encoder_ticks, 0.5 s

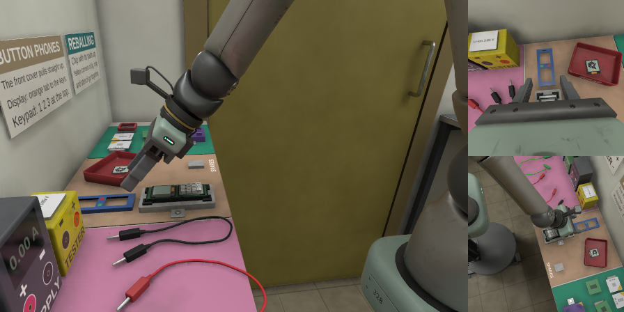R joints 11 19 -27 126 89 30 67, 509 -225 61, 64 0 -77, 0 -100 0, 56. Torso joints 458. Camera 416 246 302, -16 -90 -41, -99 16 3
2176,2266,1745,3480,3062,2384,2811,56,458

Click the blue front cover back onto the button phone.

2154,2309,1742,3430,3091,2392,2821,56,458
